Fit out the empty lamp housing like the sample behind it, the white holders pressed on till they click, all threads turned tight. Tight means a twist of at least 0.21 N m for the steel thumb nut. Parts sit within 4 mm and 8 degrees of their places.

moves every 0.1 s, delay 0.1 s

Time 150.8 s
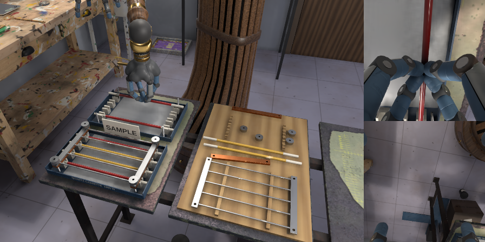C541 R396622612500600500563500423195t500390679i609500679m500609679r391500679e409564714 L463669486496600501448497585004t500512675i512499675m502488675r489501675e459548576

L502506500t502484490
L502505500t502485490i467516470r530481474
L501504499t502485490
L501503500t502485490
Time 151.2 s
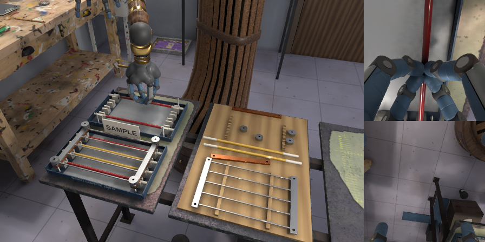C541 R396622612500600500563500423195t500390679i609500679m500609679r391500679e409564714 L463672486496600501448497585005t500512675i512499675m502488675r489501675e459550576

L501502500t502485490
Lt502485490
Lt502485490m486533472
Lt502485490
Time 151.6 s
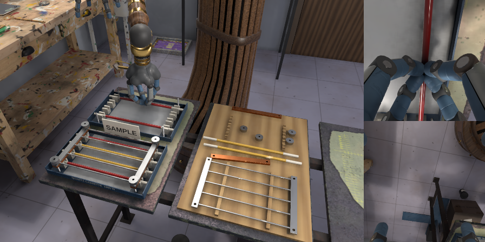C541 R396622612500600500563500423195t500390679i609500679m500609679r391500679e409564714 L463672486496600501448497585005t500512675i512499675m502488675r489501675e459551576

Lt503485491
Lt501492496i480508486m495519487r518495488
L501500499t500500499i499500500m500501500r501500500
Lt500501500i501500500m500499500r499500500
L501500500t500501500i502500500m500498500r498499500
L501498500t500501500m500498500r498499500
L501494500t500502500i502500500m499497500r497499500
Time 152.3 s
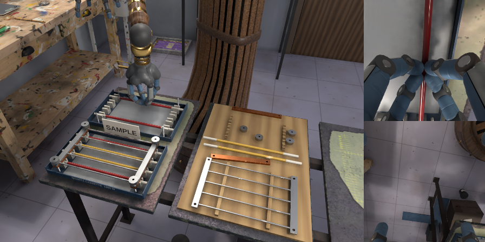C541 R396622612500600500563500423195t500390679i609500679m500609679r391500679e409564714 L463672486496600501448497585008t500514675i514499676m502486675r487502675e459551576

L501487500t500508501i507500501m499493501r492499501
L501478500t500508502i508500502m499492502r491499502
L502472500t500507503i508501502m499493503r492499503
L502472500t500504502i505501502m499495502r495500503
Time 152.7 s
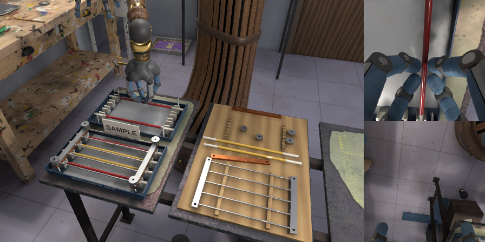C541 R396622612500600500563500423195t500390679i609500679m500609679r391500679e409564714 L463667486496600501448497585021t500521676i520499677m502480676r480500676e459548577

L504477498t500508502i509501502m499492502r491500502e496484500
L508484495t500512501i512500501m499488501r488500501
L515491490
L524496485500500499500
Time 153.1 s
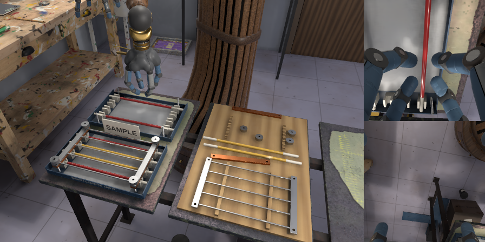C541 R396622612500600500563500423195t500390679i609500679m500609679r391500679e409564714 L464657485496600501448497585040t500530679i530500679m500471679r471500679e457541578

L534499479
L543500474500501500500
L551500469e500515463
L554500467e502515457
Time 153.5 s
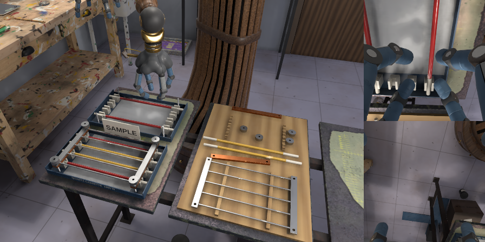C541 R396622612500600500563500423195t500390679i609500679m500609679r391500679e409564714 L478656477497600501449498586051t500536679i535500679m500465679r465500679e457546570

L556500465500500499500e505518455
L556499465e508519454
L556500466e510518453
L555499466499501499500e513517452
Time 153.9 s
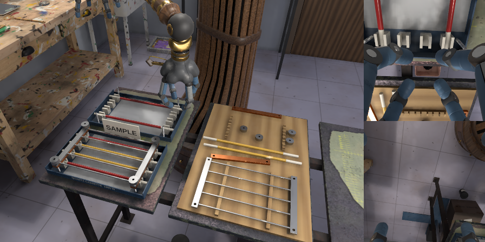C541 R396622612500600500563500423195t500390679i609500679m500609679r391500679e409564714 L502656462497600501449498586051t500536679i536500679m500465679r465500679e459553550

L555500466e517518451
L556500466e520517450
L556501466e523516450
L556502466e527516451
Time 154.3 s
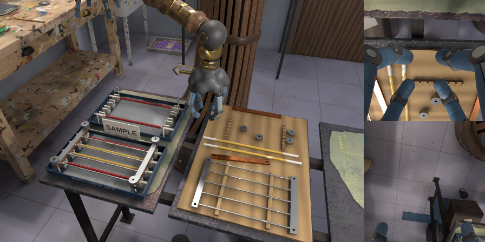C541 R396622612500600500563500423195t500390679i609500679m500609679r391500679e410564715 L529656446498600501450498587051t500536679i536500679m500465679r465500679e469562522

L555504467499501499500e529515454
L552506468e531513456
L545507472
L537507477
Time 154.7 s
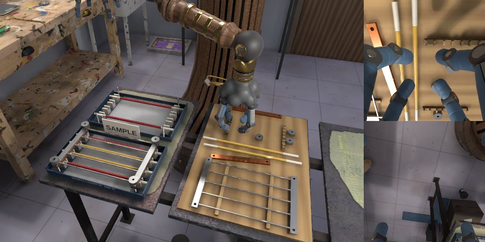C541 R396622612500600500563500423195t500390679i609500679m500609679r391500679e410564715 L552658432499600501451498587051t500536679i536500679m500465679r465500679e483568502

L527507483499500499500
L518505489
L509502495
L504500499
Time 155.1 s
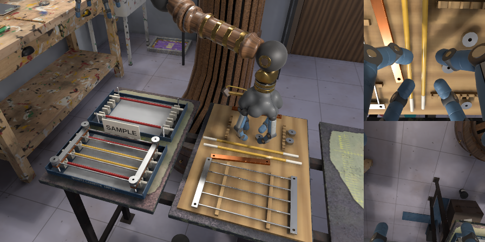C541 R396622612500600500563500423195t500390679i609500679m500609679r391500679e410564715 L562661425499600501451499587051t500536679i536500679m500465679r465500679e490571496

L501500500
hold
hold
hold
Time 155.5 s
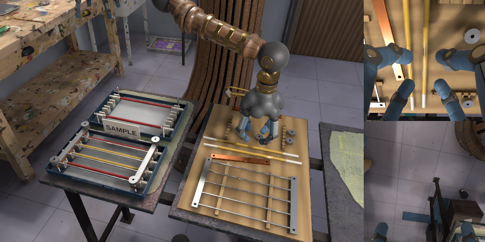C541 R396622612500600500563500423195t500390679i609500679m500609679r391500679e410564715 L562661425500600500451500587051t500536679i536500679m500465679r465500679e490571496

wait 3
L500502501
L500504501
L501507501
L501510500e502502500
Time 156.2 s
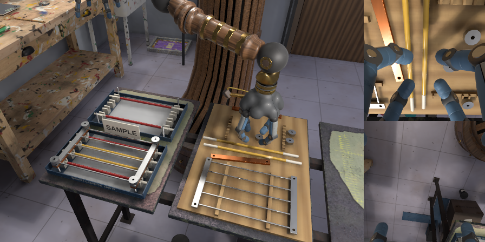C541 R396622612500600500563500423195t500390679i609500679m500609679r391500679e410564715 L562662425500600500451500587051t500536679i536500679m500465679r465500679e490572496

L501515500e503504500
L501517500e503506502
L501516501e503507502
L501513501e503505502
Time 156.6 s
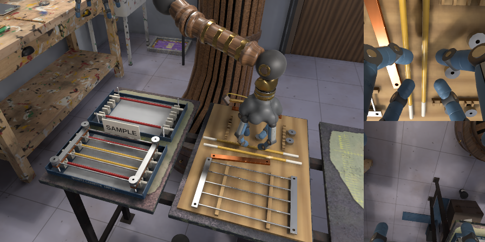C541 R396622612500600500563500423195t500390679i609500679m500609679r391500679e410564715 L562669425500600500451500587051t500536679i536500679m500465679r465500679e492574497

L501508501e502504502
L501505500e501502501
L501504500e500502501
L501503500e500501501
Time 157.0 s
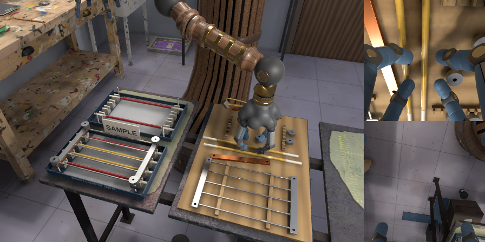C541 R396622612500600500563500423195t500390679i609500679m500609679r391500679e410564715 L562672425500600500451500587051t500536679i536500679m500465679r465500679e493575497

L501502500500501500500e500500501
hold
L500501499500500500500m501499500
L500500498
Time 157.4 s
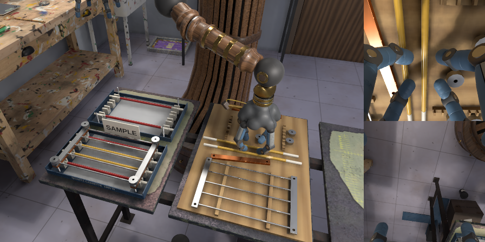C541 R396622612500600500563500423195t500390679i609500679m500609679r391500679e410564715 L562673425500600500451500587051t500536679i535500678m499465679r465500679e493576497

L500500497i502500501
L500500497m501498501
L500500497
L500500498
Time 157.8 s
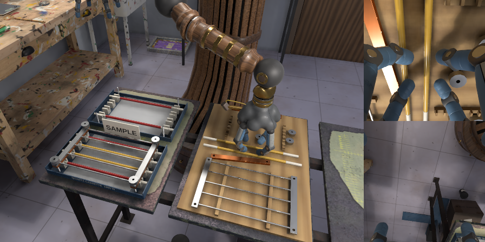C541 R396622612500600500563500423195t500390679i609500679m500609679r391500679e410564715 L562673424500600500451500587051t500536679i535500679m500465679r465500679e493575497

L500500498i502499501
L500500497
L501500497m500499501
L501500498i502500500
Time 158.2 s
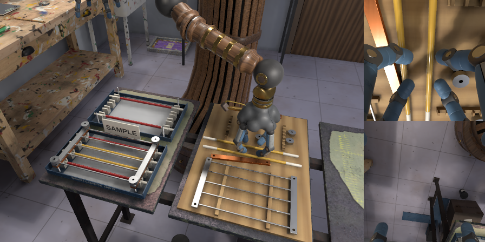C541 R396622612500600500563500423195t500390679i609500679m500609679r391500679e410564715 L562673423500600500451500587052t500536679i536500679m500464679r465500679e493575496

L500500498m499499500
L500500498
hold
hold
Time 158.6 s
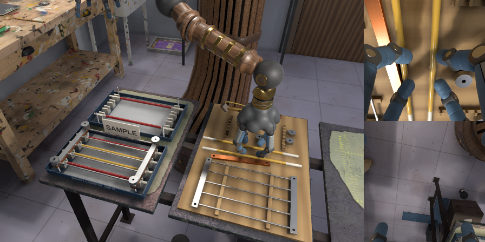C541 R396622612500600500563500423195t500390679i609500679m500609679r391500679e410564715 L561673422500600500451500587052t500536679i536500679m500464679r465500679e494575496

L501498500
L501497500m501499500
L501495500i499500500
L501493501t500497500i497500500m500503500r503500500
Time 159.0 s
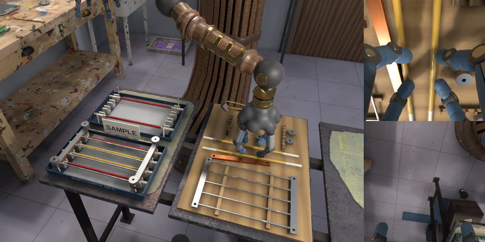C541 R396622612500600500563500423195t500390679i609500679m500609679r391500679e410564715 L561672422500600500451500587053t500536679i537500679m500464679r465500679e493575495

L499491504t500494500i491500500m500509500r505500500
L497489509i490500500m500510500r505500500
L494484518500501500500t500494500i494500500m500505500r505500500
L491479524t500495500i496500500m500504500r505500500e480491517
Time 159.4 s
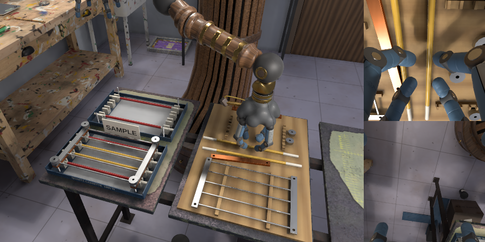C541 R396622612500600500563500423195t500390679i609500679m500609679r391500679e410564715 L560666426500600500452500588038t500529679i528500679m500472679r470500679e489573499

L492482521t500494497i491500496m500509496r509500496
L495488513t500498500i498500500m500502500r502500500
L498495506r500500501
hold
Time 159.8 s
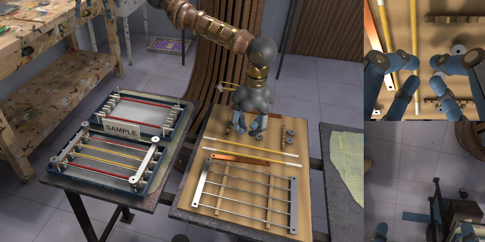C541 R396622612500600500563500423195t500390679i609500679m500609679r391500679e409564715 L557661432500600499452501588029t500525678i524500678m500476678r475500678e484571503

hold
L502500500
hold
hold
L501502500
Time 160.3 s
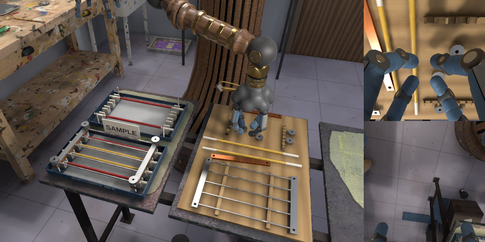C541 R396622612500600500563500423195t500390679i609500679m500609679r391500679e410564715 L557661432500600500452500588031t500525679i525500679m500475679r474500679e484571503

L501504500
L501507500
L502511500
L502515500
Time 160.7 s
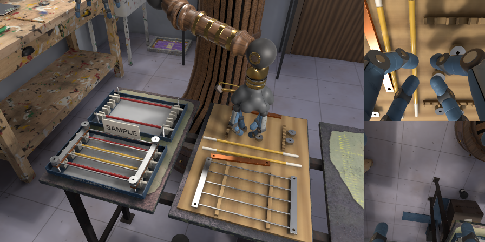C541 R396622612500600500563500423195t500390679i609500679m500609679r391500679e410564715 L557663432500600500452500588031t500525679i525500679m500475679r474500679e484572504

L501517501
L501516501
L501512500
L501508500
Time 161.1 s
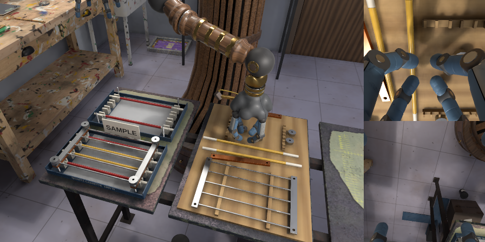C541 R396622612500600500563500423195t500390679i609500679m500609679r391500679e410564715 L557669432500600500452500588031t500525679i525500679m500475679r474500679e486575504

L501505500
L501504500
L501503500e500499498
Li501500500e500498498
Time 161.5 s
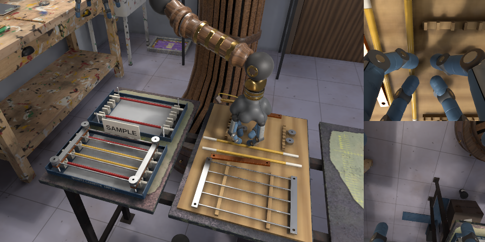C541 R396622612500600500563500423195t500390679i609500679m500609679r391500679e410564715 L557672432500600500452500588031t500525679i525500679m500475679r474500679e487576505

L501502500
L501502499500501500500
L501502499
L500502498
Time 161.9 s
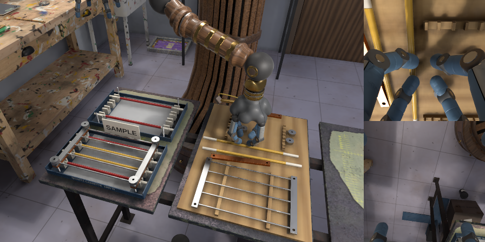C541 R396622612500600500563500423195t500390679i609500679m500609679r391500679e410564715 L557672432500600500452500588030t500525679i525500678m500475678r474500679e487576504

L500502497i502499501m501498501
L500502497m501497501
L500502498
L500502498
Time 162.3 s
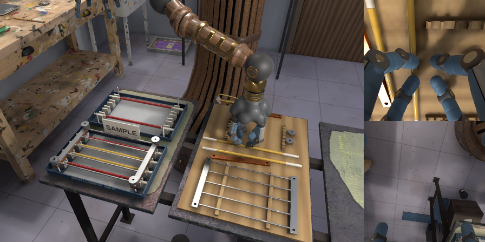C541 R396622612500600500563500423195t500390679i609500679m500609679r391500679e410564715 L557672431500600500453500588030t500525679i525500678m500476678r474500679e487576504

L500502498i502500501
L500502497
L500502497m501497502
L500502498i503500502
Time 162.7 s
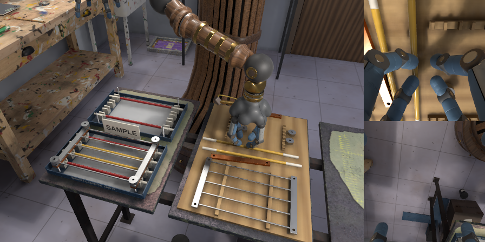C541 R396622612500600500563500423195t500390679i609500679m500609679r391500679e410564715 L556672430500600500453500588031t500525679i525500678m500475678r474500679e488575503

L500502498
hold
hold
L501501500
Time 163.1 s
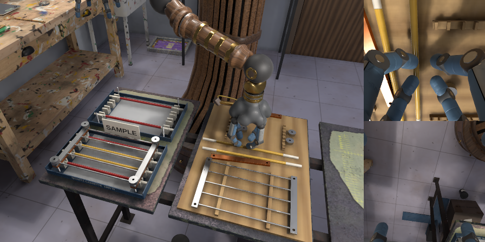C541 R396622612500600500563500423195t500390679i609500679m500609679r391500679e410564715 L556672429500600500453501588031t500525679i525500679m500475679r474500679e488575503

L501499500
L501497500i503501501m500497501
L501494500
L503491498i499500500m499501500
